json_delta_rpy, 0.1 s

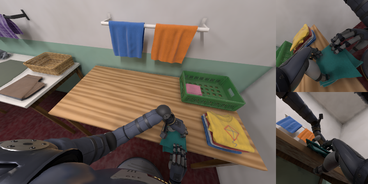R 285 -158 -6, 99 3 -14, 14 0 99, 83, tips 15 -3 125, 21 95 126, 4 95 126, -13 96 122, -28 97 106. L 367 -155 27, 4 -2 -100, 6 100 -2, 72, tips 15 -3 124, 21 -91 125, 4 -91 126, -13 -91 122, -27 -91 109. Base. Head 14 48. Camera 127 19 626, 65 16 -74, 24 -97 0

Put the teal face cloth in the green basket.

{"left": {"position": {"x": -5.0, "y": 0.1, "z": -0.3}}}
